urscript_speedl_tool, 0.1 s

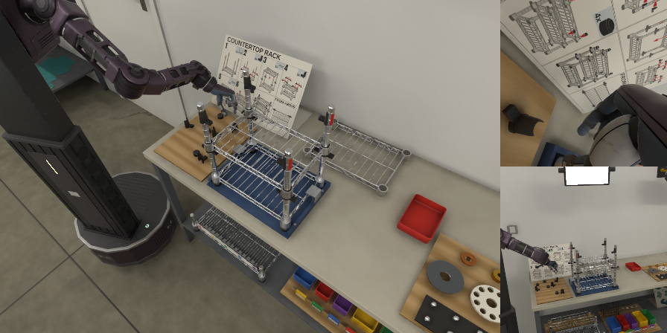R -127 820 974, 20 78 -59, 90 9 43, 14, tips 13 21 104, 13 58 105, 6 37 62, -9 33 56, -18 33 50. Base. Camera 934, -5 76 64, 100 6 0

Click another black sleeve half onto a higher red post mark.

speedl(in_tool([0.090, 0.018, 0.030, -0.36, -0.23, -0.04]), a=5)
rq_move(210)
set_thumb([0.000, 0.000, 0.000])
set_index([0.000, 0.000, 0.000])
set_middle([0.000, 0.000, 0.000])
set_ring([0.000, 0.000, 0.000])
set_little([0.000, 0.000, 0.000])
set_base([0.000, 0.000, 0.00])
